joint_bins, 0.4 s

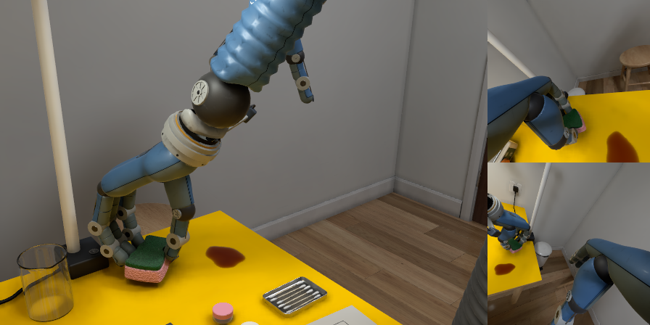R joints 132 0 38 104 80 39 -74, 693 11 253, 0 0 -100, 100 0 0, 154, tips 26 -17 196, 37 167 199, 7 168 200, -22 168 194. L joints 110 13 7 76 -61 4 38, 852 313 48, 1 0 -100, -98 20 -1, 44, tips 27 -39 197, 37 -109 199, 7 -110 199, -22 -107 194. Torso joints 305. Camera 590 1043 491, 13 -93 -36, -99 -14 0

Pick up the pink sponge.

128 128 128 128 128 128 128 255 128 128 128 128 128 128 128 128 128 128 128 128 146 74 85 174 183 173 131 48 128 130 129 128 127 129 128 128 128 128 128 128 128
